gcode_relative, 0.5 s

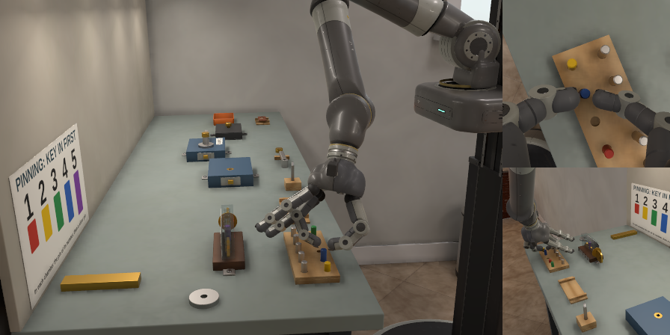R 528 349 45, 32 43 -85, 86 -51 7, 13, tips 0 -19 158, 30 124 157, 0 17 160, -30 122 160. Base. Camera 791 1256 504, -13 -95 -30, -99 14 -3

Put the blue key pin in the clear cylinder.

G91 G1 X-0.5 Y0.0 Z-5.6
